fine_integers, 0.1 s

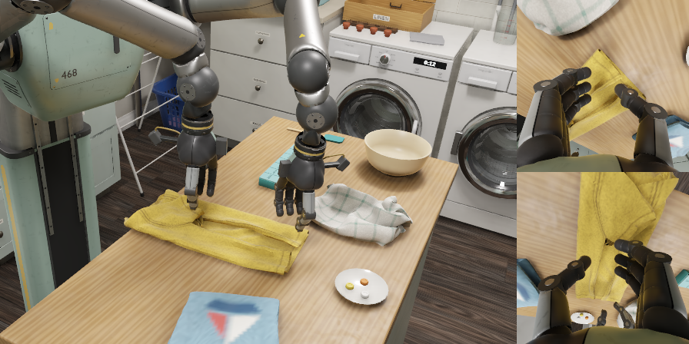R 425 26 97, 0 0 -100, -56 83 0, 34, tips 0 -27 145, 23 25 147, 0 25 147, -23 25 147. L 587 148 66, -7 -3 -100, 86 -51 -5, 34, tips 0 27 145, 23 -25 147, 0 -25 147, -23 -25 147. Base. Camera 1120 -639 708, -55 67 -50, 75 65 6
42535,2626,9679,9140,-30008,51,3398,0,-2665,14502,2303,2496,14678,0,2503,14657,-2303,2471,14672,58699,14816,6623,-27150,-15579,1240,3387,0,2667,14529,2303,-2500,14662,0,-2490,14667,-2303,-2462,14693,0,0,0

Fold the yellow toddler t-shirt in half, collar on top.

44195,2322,9749,10845,-29452,3,3408,0,-2622,14497,2303,2510,14674,0,2514,14651,-2303,2418,14663,58712,15326,6536,-26037,-17462,1470,3434,0,2639,14522,2303,-2513,14657,0,-2448,14659,-2303,-2410,14687,-1,4,1
